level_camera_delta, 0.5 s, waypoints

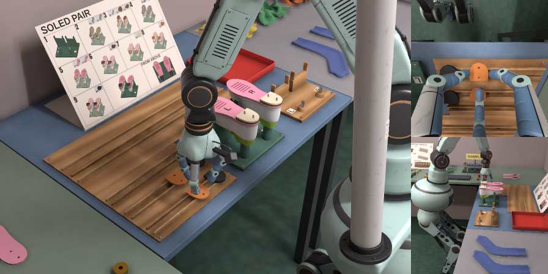R -10 799 883, 0 100 0, -94 0 -33, 41, tips 0 -29 147, 25 15 147, -25 14 147. Base. Camera 849, 0 61 79, 100 -1 0

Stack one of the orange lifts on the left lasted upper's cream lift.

R499526502500500500501i501500501m500500500 B500500500
